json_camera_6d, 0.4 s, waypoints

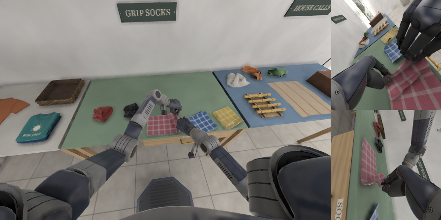R 102 93 705, 5 -9 99, -87 -49 -1, 0, tips 13 42 124, 22 51 126, 1 50 127, -13 47 122, -28 49 109. L 78 21 777, 14 58 81, -96 29 -4, 0, tips 15 -37 124, 21 -51 126, 9 -51 127, -12 -47 122, -28 -49 110. Base. Camera 1491, 0 -61 -79
{"right": {"position": [0.102, 0.093, 0.705], "rotation": [-0.493, 0.864, 0.102, -0.869, -0.495, -0.007], "gripper": 0.000, "thumb": [0.013, 0.042, 0.124], "index": [0.022, 0.051, 0.126], "middle": [0.001, 0.050, 0.127], "ring": [-0.013, 0.047, 0.122], "little": [-0.028, 0.049, 0.109]}, "left": {"position": [0.078, 0.021, 0.777], "rotation": [0.258, 0.764, -0.592, -0.955, 0.293, -0.040], "gripper": 0.000, "thumb": [0.015, -0.037, 0.124], "index": [0.021, -0.051, 0.126], "middle": [0.009, -0.051, 0.127], "ring": [-0.012, -0.047, 0.122], "little": [-0.028, -0.049, 0.110]}, "base": [0.000, 0.000, 0.000]}

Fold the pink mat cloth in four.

{"right": {"position": [0.065, 0.090, 0.691], "rotation": [-0.305, 0.943, 0.134, -0.949, -0.313, 0.038], "gripper": 0.000, "thumb": [0.019, 0.075, 0.107], "index": [0.019, 0.031, 0.117], "middle": [0.006, 0.038, 0.120], "ring": [-0.013, 0.048, 0.122], "little": [-0.028, 0.050, 0.109]}, "left": {"position": [0.050, 0.020, 0.768], "rotation": [0.258, 0.762, -0.594, -0.949, 0.316, -0.006], "gripper": 0.000, "thumb": [0.019, -0.070, 0.109], "index": [0.019, -0.031, 0.117], "middle": [0.005, -0.038, 0.120], "ring": [-0.012, -0.047, 0.122], "little": [-0.028, -0.049, 0.110]}, "base": [0.000, 0.000, 0.000]}
